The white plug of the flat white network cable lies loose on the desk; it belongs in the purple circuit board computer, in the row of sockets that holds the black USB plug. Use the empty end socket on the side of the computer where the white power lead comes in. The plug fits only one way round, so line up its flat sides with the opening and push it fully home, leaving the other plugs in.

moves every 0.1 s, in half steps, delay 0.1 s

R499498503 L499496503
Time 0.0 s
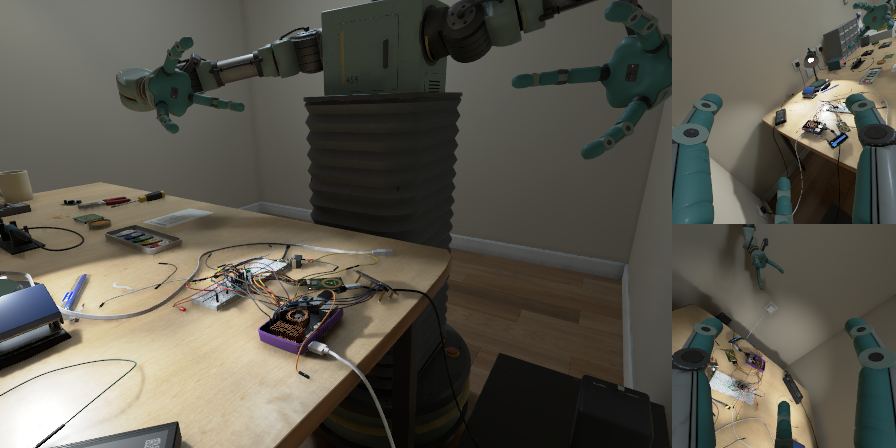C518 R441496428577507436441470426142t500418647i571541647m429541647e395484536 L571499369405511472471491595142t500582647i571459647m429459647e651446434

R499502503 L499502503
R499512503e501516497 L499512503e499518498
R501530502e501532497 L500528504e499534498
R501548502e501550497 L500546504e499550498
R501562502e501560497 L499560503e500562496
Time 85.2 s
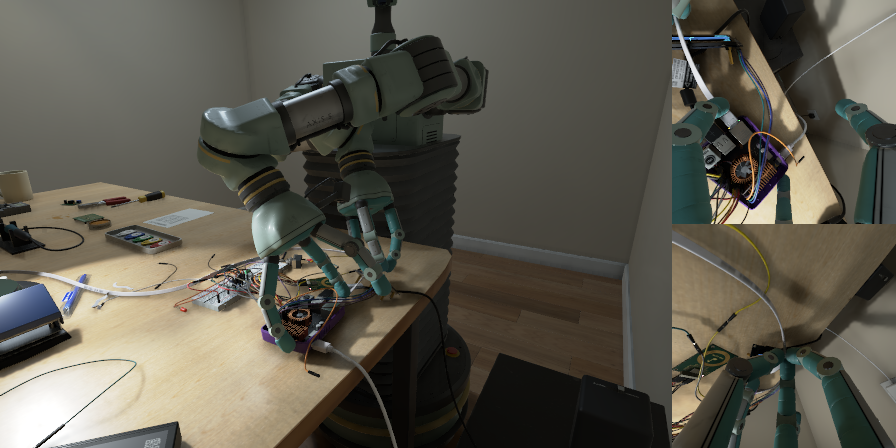C518 R516563387518584449567452443000t500492648i509505648m499506645e451521460 L499561353551582474568443455130t500571647i565463646m436463646e531494397

Lt500497501i489504503m510506503
Lt500482502i473515503m527515503
Lt500466500i453526498m546526497
Lt500458496i439532489m560531488
Lt500473496i441526490m557524489
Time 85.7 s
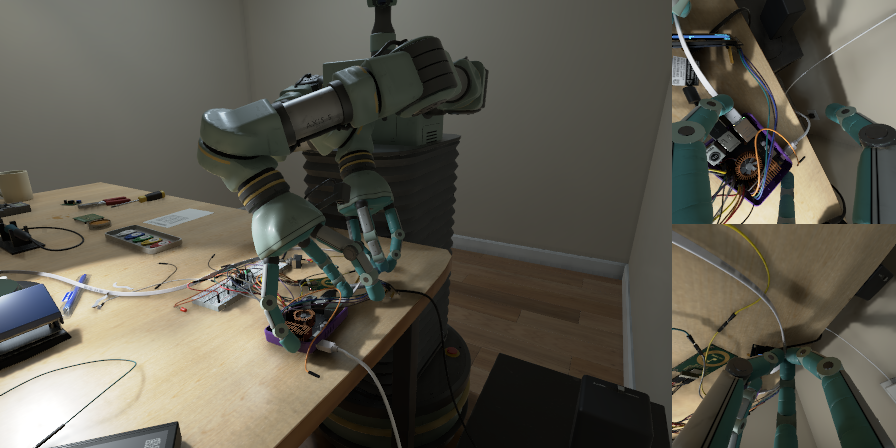C518 R516563387518584449567452443000t500492648i509505648m499506645e451521460 L499562353551582474569443455112t500554648i565471647m438473647e531494397

Lt500530499i496491499m500485499
Lt500539502i495487499m499476500
Lt500532500i493487499m500475499
Li492492499m502488498
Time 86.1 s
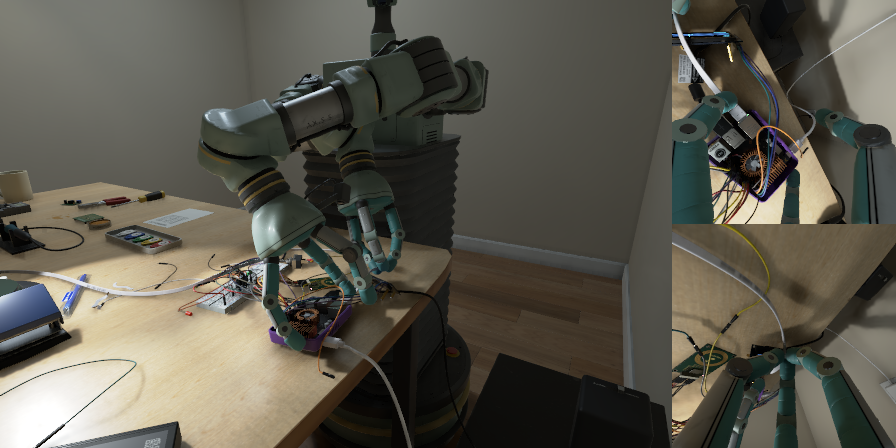C518 R516563387518584449567452443000t500492648i509505648m499506646e451521460 L499562353551582474569443456117t500558648i565470646m436472646e531494397

Li491495500m505492499
Li490495500m507495500
Li489497501m508498501
Li488498502m509501502
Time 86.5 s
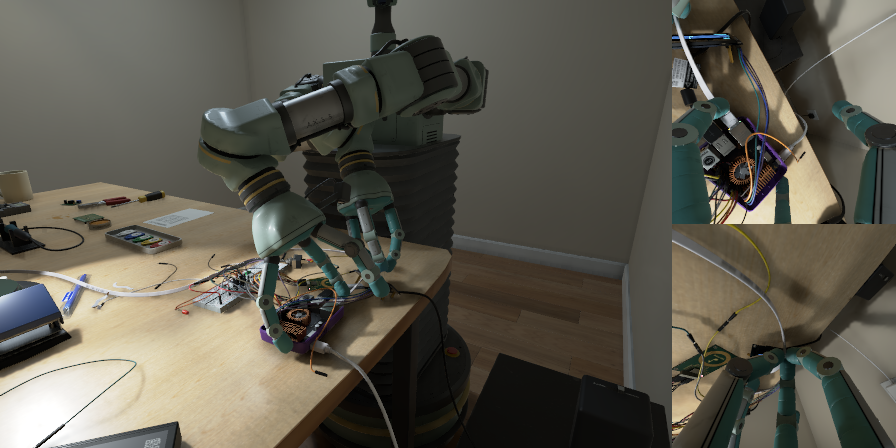C518 R516563387518584449567452443000t500492648i509505648m499506645e451521460 L499561353551582474569442455130t500568647i564463644m435459644e531494397

Li487500502m510503502
Li486500503m512504503
Li485501503m513505503
Li483501503m513506503
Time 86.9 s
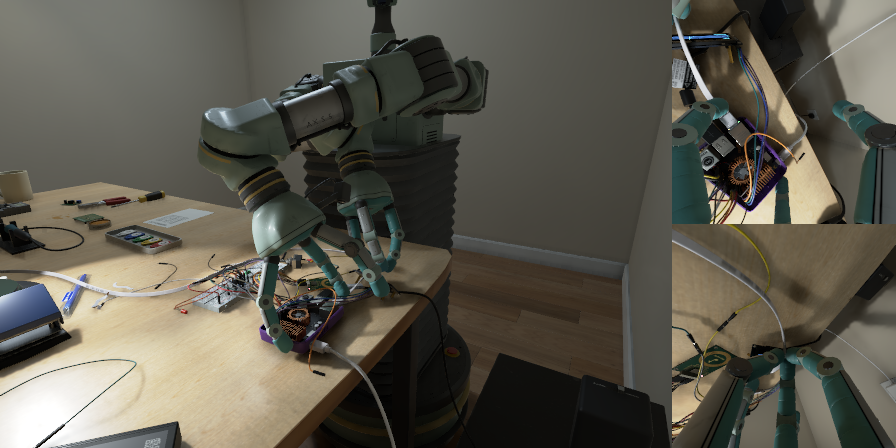C518 R516563387518584449567452443000t500492648i509505648m499506645e451521460 L499561353551582474568443455130t500568647i564463645m436460644e531494397

Li482502503m514506503
Li481503503m515506503
Li480503503m516506503
Li479504503m517506503
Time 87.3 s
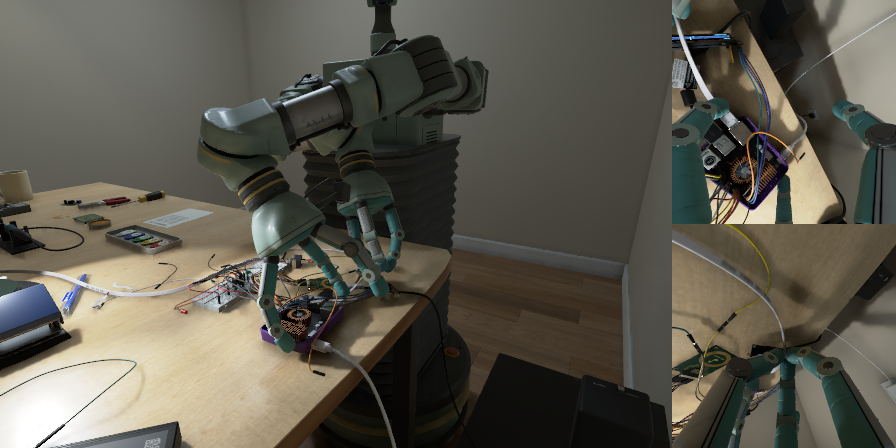C518 R516563387518584449567452443000t500492648i509505648m499506645e451521460 L499562353551582474568443455128t500568647i564463645m436463645e531494397

Li478504503m518506503
Li477504503m519505503
Li476504503m520505503
Li475505503m521504503
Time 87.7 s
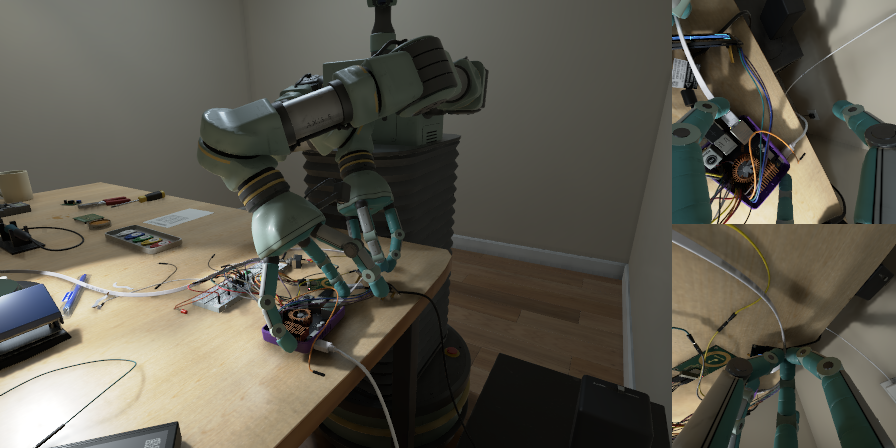C518 R516563387518584449567452443000t500492648i509505648m499506645e451521460 L499562353551582474568443455127t500568647i564464645m437466646e531494397

Lt500504500i477503504m518502504
Lm518501504
Lt500507500i479501505m514499504
R500498500 Li480500504m514498503
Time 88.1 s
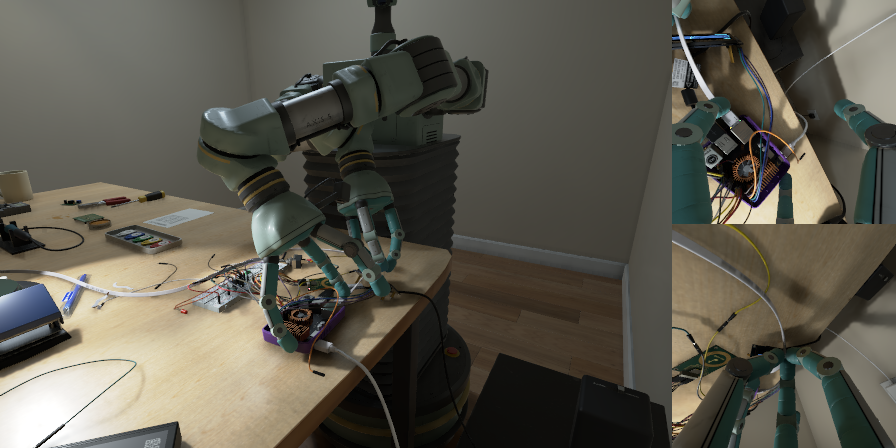C518 R516563387518584449567452443000t500492648i509505648m499506645e451521460 L499561353551582474568443455129t500571647i564464646m437465647e531494397

hold
Lm514499503
Lt500503500i484497504m510498503
L501496502i485497504m509497503
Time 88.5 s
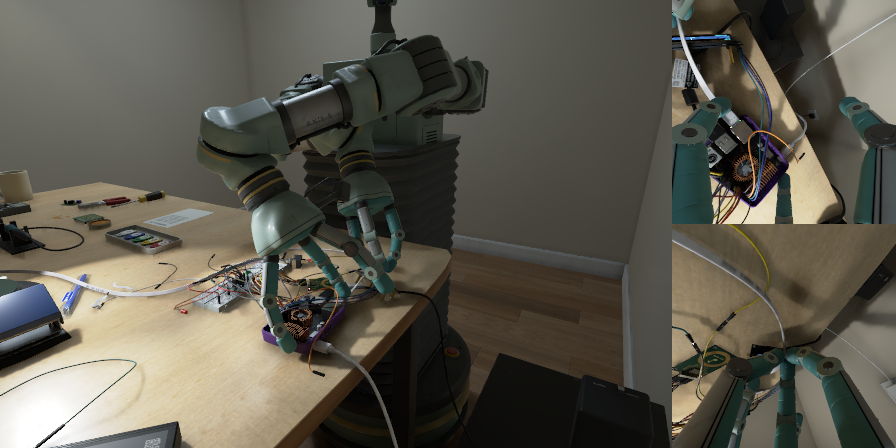C518 R516563387518584449567452443000t500492648i509505648m499506645e451522460 L499561353551582474569443455133t500576647i564464648m436463648e531494397

L501490502i485496503
L501480502i487496502m508498502
L500466504500502500500m507498502
L500448504504506498500i490498501m507499501
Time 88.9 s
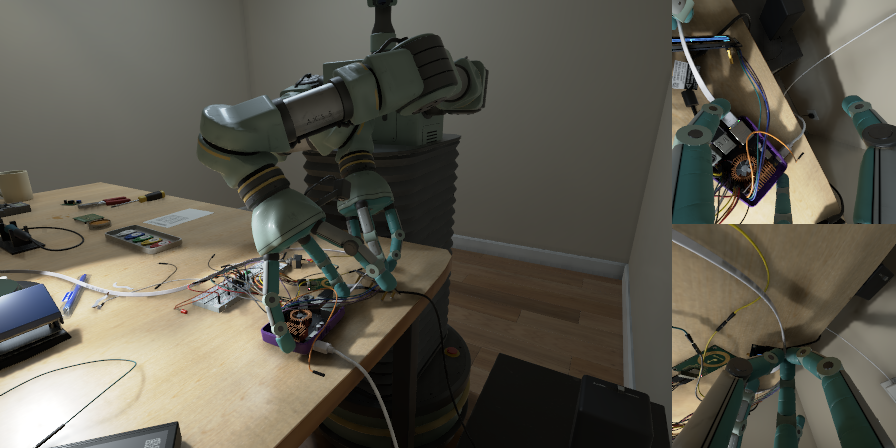C518 R516563387518584449567452443000t500492648i509505648m499506645e451522460 L499560353551582474568443455137t500579647i563460649m435460648e531492397

L502434504507512497500m507501501
L502428504513520494500i492499501
L502430504516526492500i496503501
L501438502522534490500i510503498m497501499
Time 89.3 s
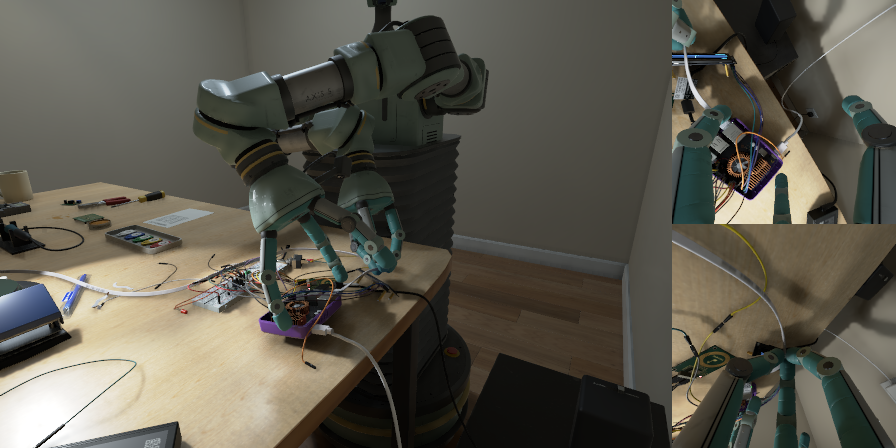C518 R516563387518584449567452443000t500492648i509505648m499506645e451521460 L499551353551582474564443448131t500579647i555457649m440460649e532485398

L501450502524538486500i512503497m492501498
L501460502526542485500i510501498
L502472504526542485500
L502480504527542487500i503500499m497500499
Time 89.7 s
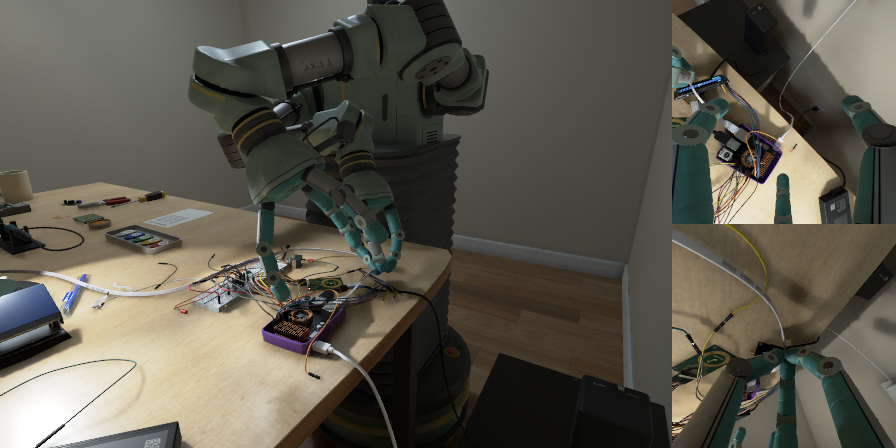C518 R516563387518584449567452443000t500492648i509505648m499506645e451522460 L499544353551582474550447431138t500578647i565461647m434461648e531481399

L502488504527542487500
L501492502527542487500
R499496503 L501496502527542487500
L499496503527542487500
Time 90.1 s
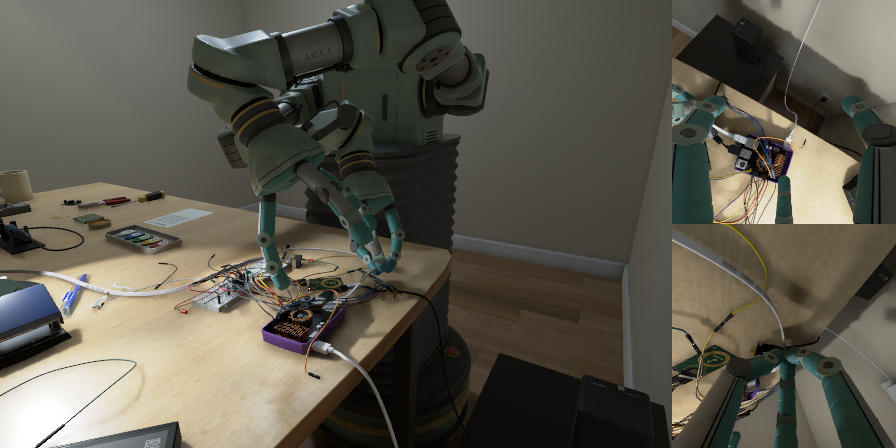C518 R516563387518584449567452443000t500492648i509505648m499506645e451522460 L499542353551582474525457413141t500579647i568461647m432461647e531478399

L500496504526544485500
L502496504526544485500
L502496504526544485500
L501496502529542486500
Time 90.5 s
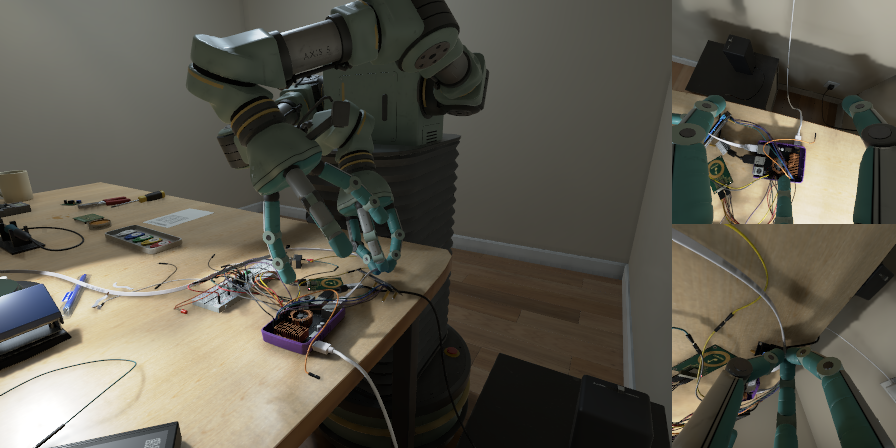C518 R516563387518584449567452443000t500492648i509505648m499506645e451521460 L499541353552582474503468405141t500579647i568461646m432461647e531477400

L501496502529542486500
L501496502527542487500
L502498504527542487500
L502498504527542487500e494512501
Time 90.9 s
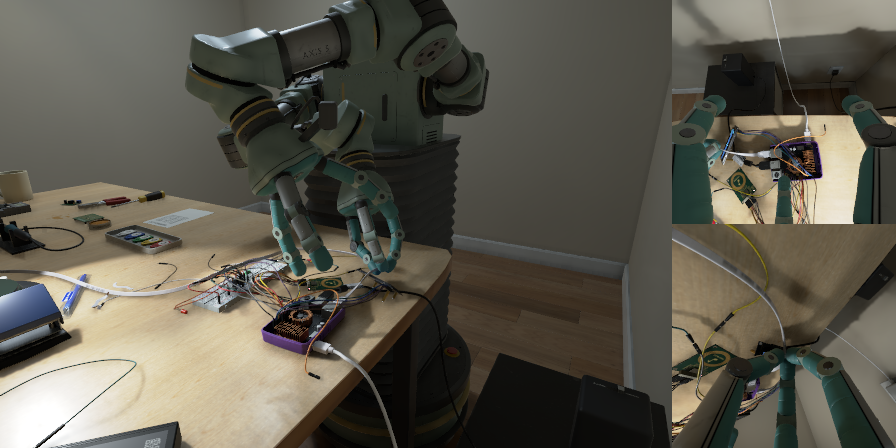C518 R516563387518584449567452443000t500492648i509505648m499506645e451521460 L499541353552582475479483404141t500579647i568461646m432461647e530477400

L502502504527542487500
L502508504527542487500
L501514502527542487500
L501520502527544487500
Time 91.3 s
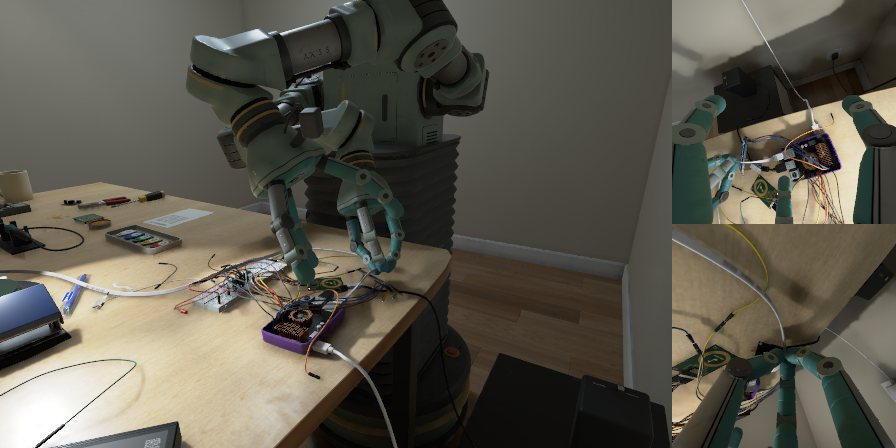C518 R516563387518584449567452443000t500492648i509505648m499506645e451522460 L500542353552582475454502411141t500579647i568461646m432461647e530478400

L501524502527544487500
L502528504527544487500
L502532504527542487500
L502534504525540488500
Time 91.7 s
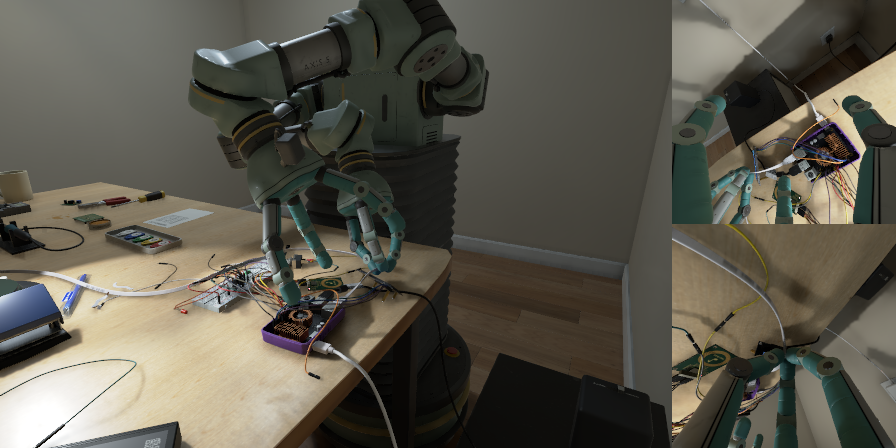C518 R516563387518584449567452443000t500492648i509505648m499506645e451522460 L500546352552582475437516424141t500579647i568461646m432461647e530479400

L499534503523536489500
L499532503520530490500
L500532504516524492500
L502528504
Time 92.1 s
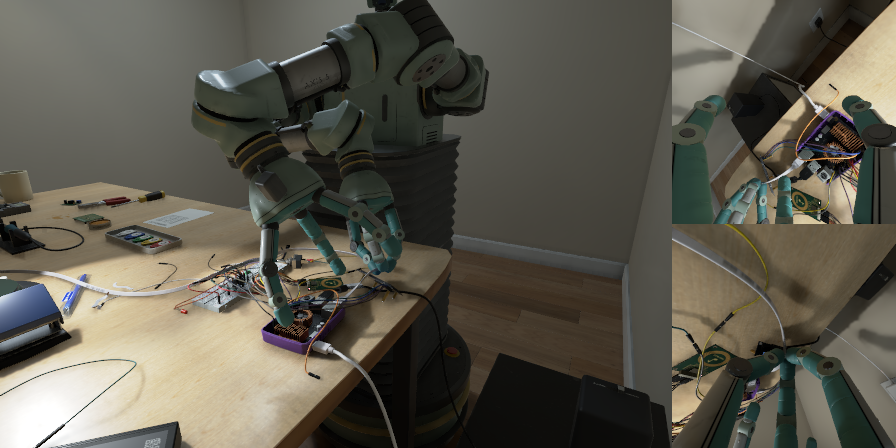C518 R516563387518584449567452443000t500492648i509505648m499506645e451522460 L500552352552582475424530442141t500579647i568461646m432461647e529483400

L502524504
L502518504
L501512502
hold
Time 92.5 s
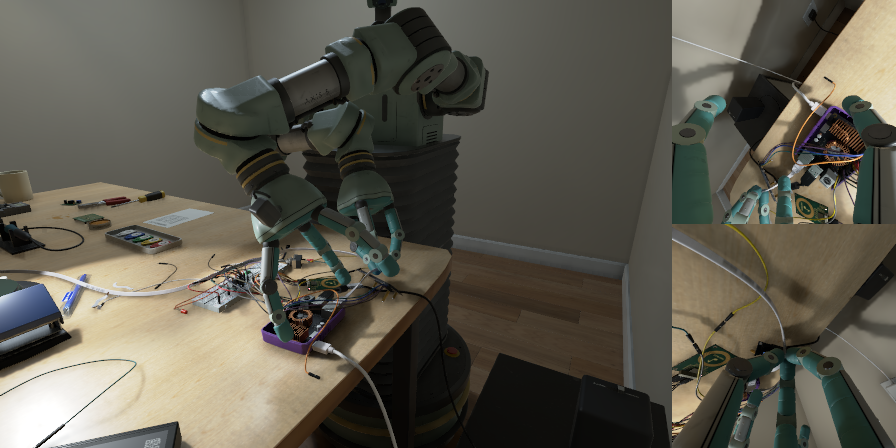C518 R516563387518584449567452443000t500492648i509505648m499506645e451522460 L500557352552582475422534448141t500579647i568461646m432461647e528486399

hold
L500498504
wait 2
L502502504
L502508504
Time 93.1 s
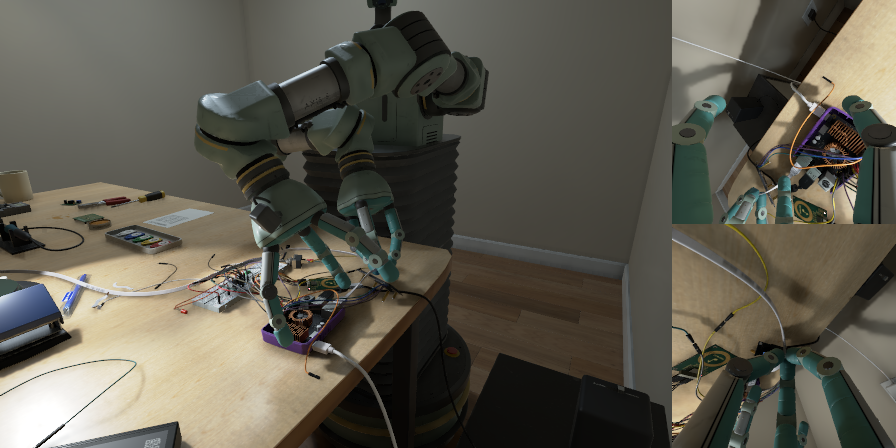C518 R516563387518584449567452443000t500492648i509505648m499506645e451522460 L500558352552582475422534448141t500579647i568461646m432461647e528486400

L502512504
L502512504
L500510504
L500508504
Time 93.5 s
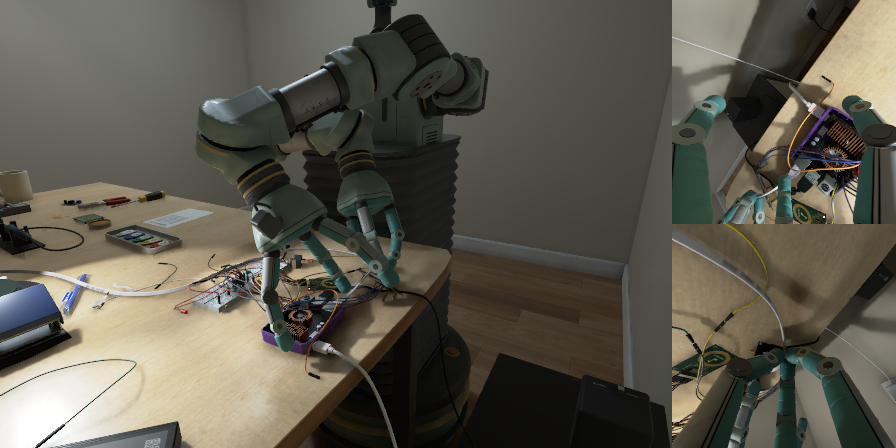C518 R516563387518584449567452443000t500492648i509505648m499506645e451522460 L500559352552582475422534448141t500579647i568461646m432461647e528488399

hold
L502502504t500498500i499500500m501500500
L500500504t500494501i493504502m507503502
Lt500497500i497502500m503501500
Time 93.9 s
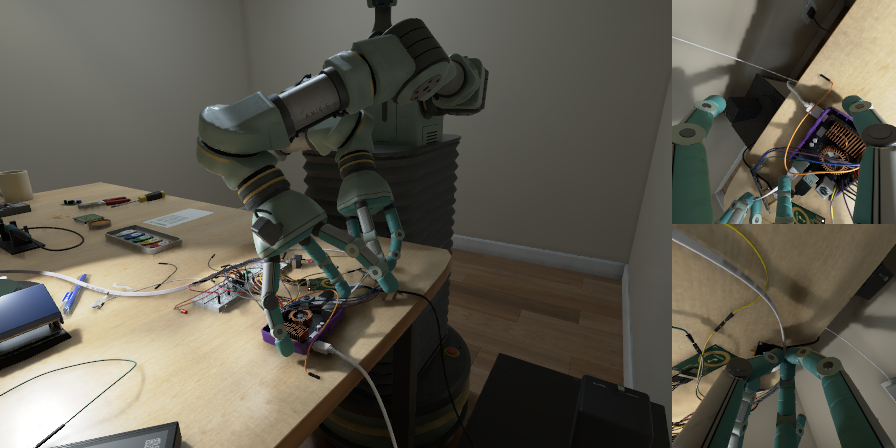C518 R516563387518584449567452443000t500492648i509505648m499506645e451522460 L500561352552582475422534448141t500578647i568461647m432461647e528489399

Lt500498500i496502501m504502501
L497498504t500493502i490505503m510506503
Lt500486503i482510504m518511504
Lt500484503i480511503m521514504
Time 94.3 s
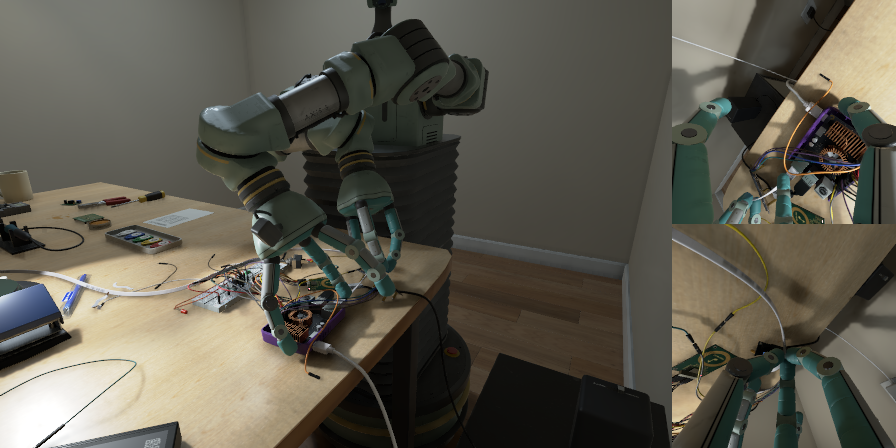C518 R516563387518584449567452443000t500492648i509505648m499506645e451522460 L499561352552582475422534448130t500574647i562464648m437462648e527489399

L502498504t500483501i484509500m520516502
Lt500502499i515491496m496502498
Lt500500499i514492497m497505500
Lt500499499i516491496m499503498
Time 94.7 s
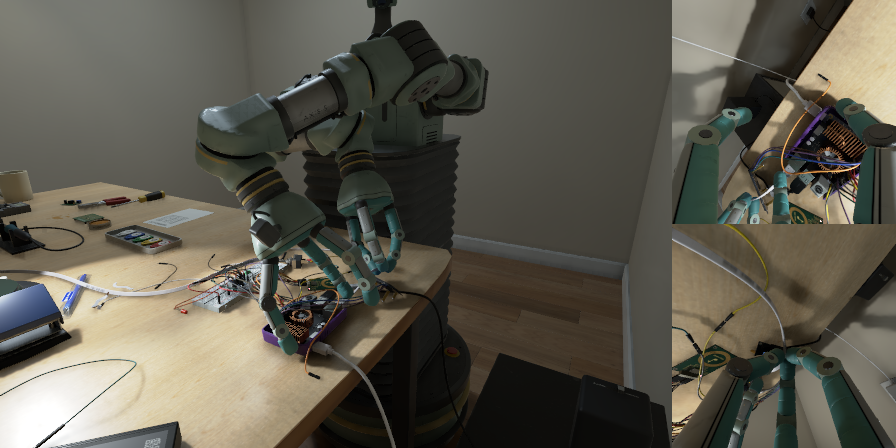C518 R516563387518584449567452443000t500492648i509505648m499506645e451522460 L499561352552582475422534448116t500573647i546473650m440459648e527489400

Lt500497499m500504499
Lm501505499
Lt500496500
Lm503506501
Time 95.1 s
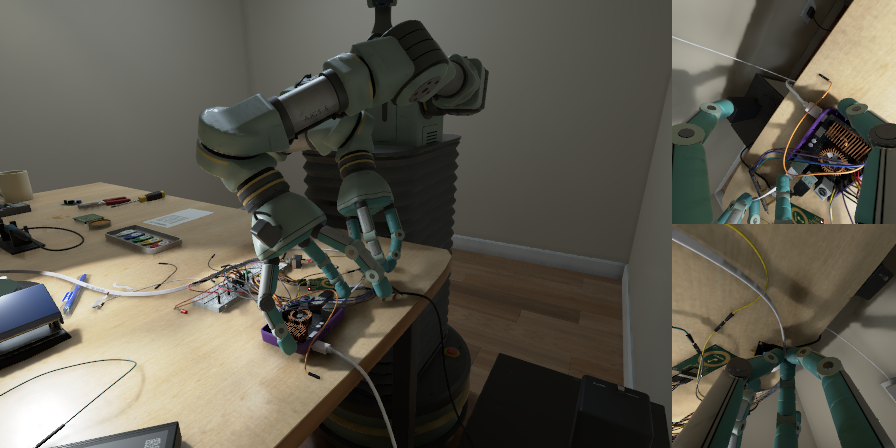C518 R516563387518584449567452443000t500492648i509505648m499506645e451522460 L499562352552582475422534448130t500573646i561465647m436461646e527489400

Lt500496501
Lm504507501
Lm505507501
Lt500495502m506507502
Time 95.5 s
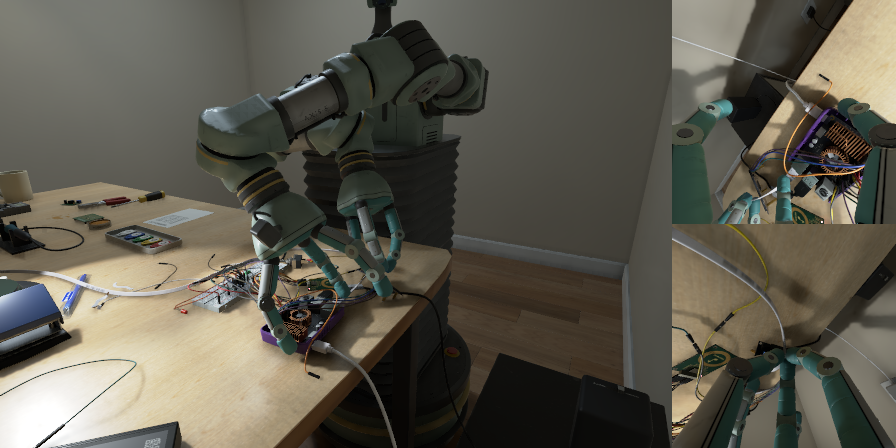C518 R516563387518584449567452443000t500492648i509505648m499506645e451522460 L499562353552582475422534448130t500573646i562464646m435462645e527489400

Lm506507502
Lt500494502m506508503
Lt500494501m507508502
Lt500495501i495503501m509507502
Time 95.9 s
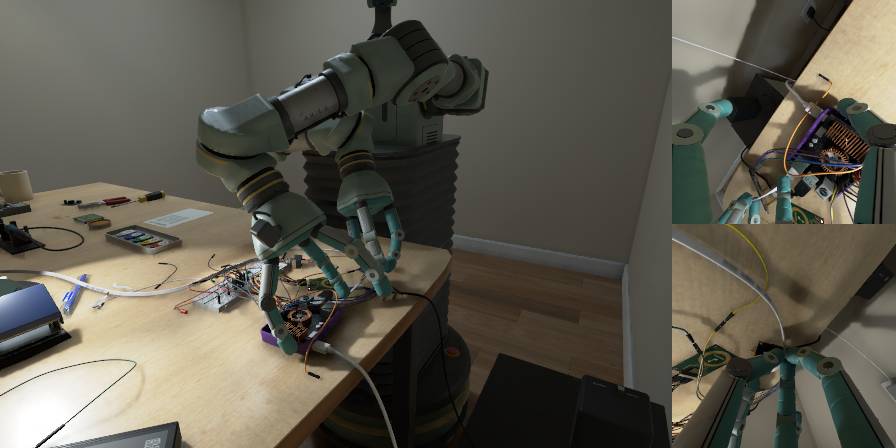C518 R516563387518584449567452443000t500492648i509505648m499506645e451522460 L499561353552582475422534448130t500573647i562464646m435462646e527489400

Lt500489502i486508502m517511503
Lt500480503i476514502m527517503
L500498504t500468501i465520497m540526499
Lt500463500i466520494m543532496
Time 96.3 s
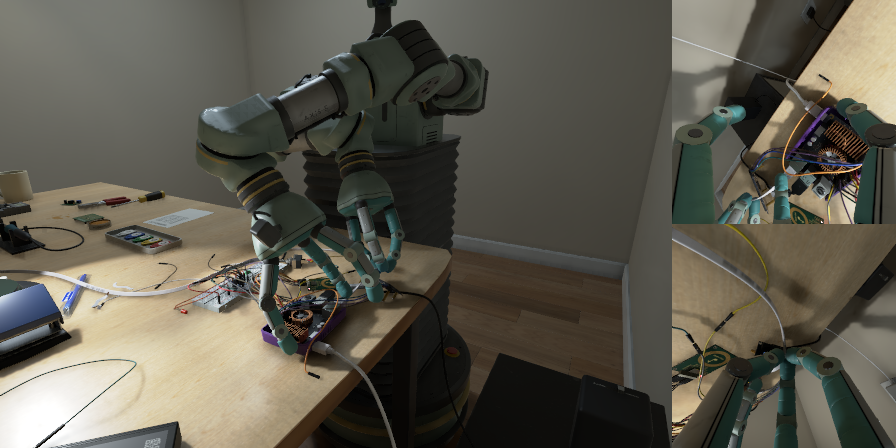C518 R516563387518584449567452443000t500492648i509505648m499506645e451522460 L499561352552582475422534448109t500572647i539477648m442458646e527489400

Lt500496499i520488498m499508500
Lt500497499m496513500
Rm512488490 Lt500496499m496514500
L502496504t500493501
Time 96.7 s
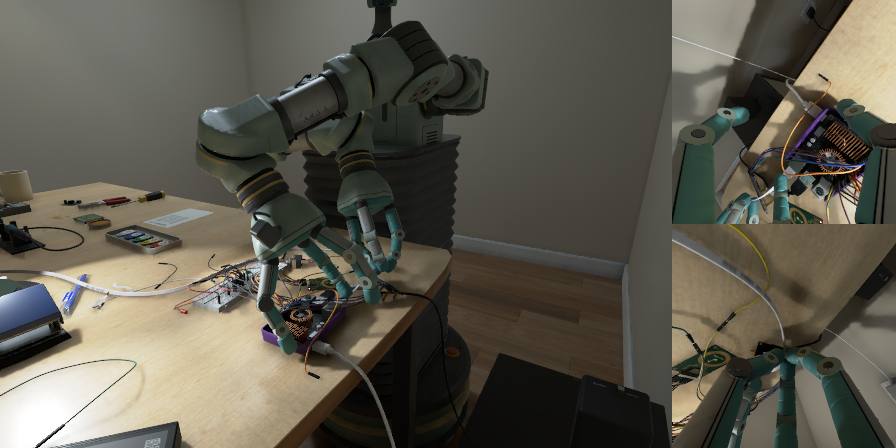C518 R516563387518584449567452443000t500492648i509505648m499506645e451522460 L499562353552582475422534448121t500572645i551470648m438460645e527489400

Li505498499m505511501
Lt500492502m507512502
Lt500491501m508513502
Lt500488501i494504501m510508503
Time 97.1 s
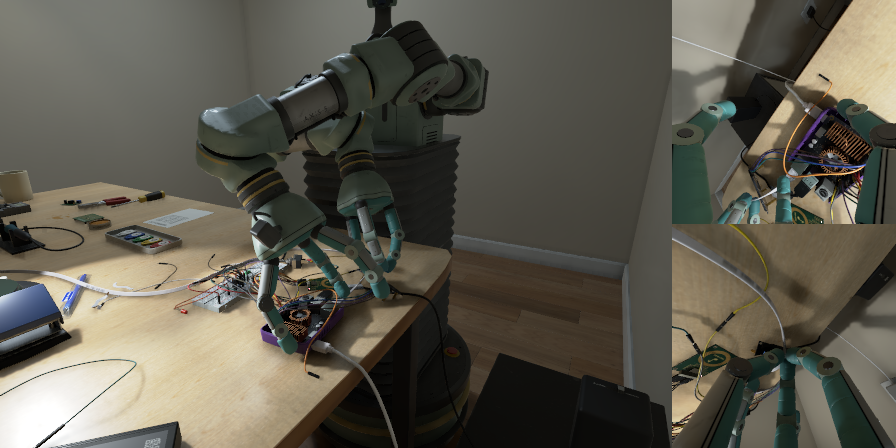C518 R516563387518584449567452443000t500492648i509505648m499506645e451522460 L499562353552582475422534448128t500572646i559466646m435462645e527489400

Lt500479502i480511501m523514504
Lt500467500i466520497m539523501
Lt500460498i460523492m550532496
Lt500497500i516491499m506508501
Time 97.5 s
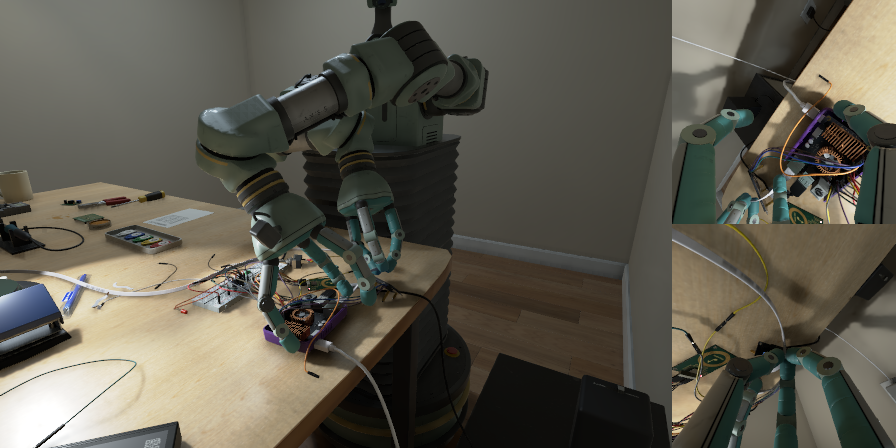C518 R516563387518584449567452443000t500492648i509505648m499506645e451522460 L499562352552582475422534448105t500568646i534480646m440456645e527489400

Lm503512502
Lt500497501m502515501
Lm505513501
Lt500491502m507514502
